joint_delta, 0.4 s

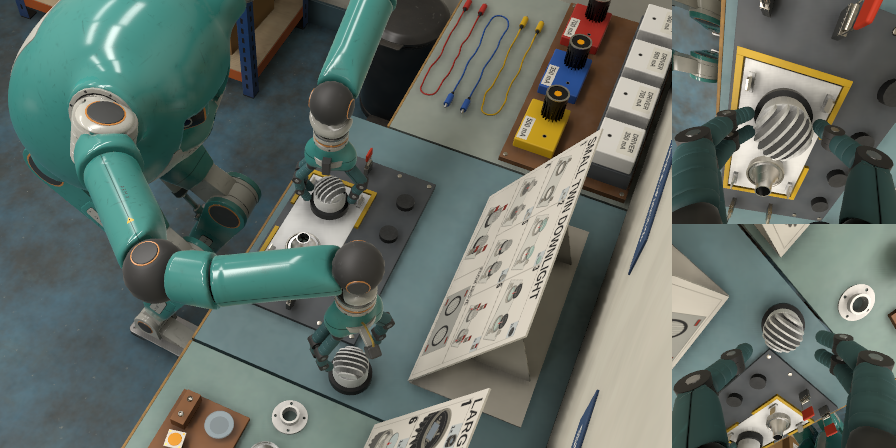R joints 117 74 -63 70 -87 104 -26, 622 -354 78, -2 0 -100, -65 -76 1, 70, tips 0 -44 146, 12 43 147, -12 43 147. L joints 151 36 -99 97 -64 72 99, 447 -62 40, 0 0 -100, 97 23 0, 64, tips 0 41 145, 12 -40 146, -12 -40 146. Torso joints 266. Base. Camera 878 -997 1347, -24 54 -81, 90 43 2

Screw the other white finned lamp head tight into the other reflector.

R474495497499494472496501t500500500i500501500m500500500 L500500501500499501498489t500495500i500505500m500505500 B500500500
